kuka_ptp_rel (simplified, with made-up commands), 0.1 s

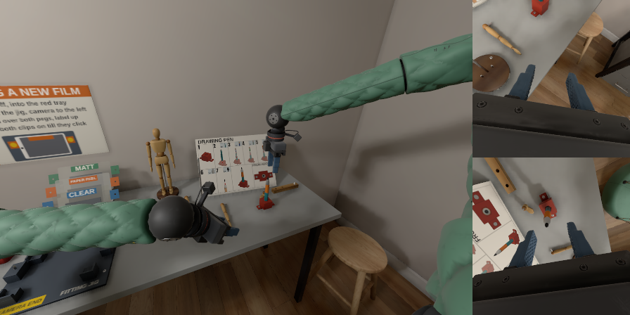R joints -23 129 15 113 120 -66 136, 669 -457 217, 0 1 -100, -96 28 0, 51. L joints 87 26 -88 136 -128 58 51, 505 -182 157, 28 -69 -67, -93 -37 0, 51. Torso joints 542. Camera 146 -42 555, 82 -39 -41, -42 -91 0

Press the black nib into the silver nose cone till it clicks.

R: PTP_REL {A1 1.76, A2 -0.54, A3 -0.52, A4 0.36, A5 0.21, A6 -1.21, A7 -0.26}
R: GRIP(59.7)
L: PTP_REL {A1 -0.01, A2 0.04, A3 0.00, A4 -0.03, A5 0.04, A6 -0.06, A7 -0.05}
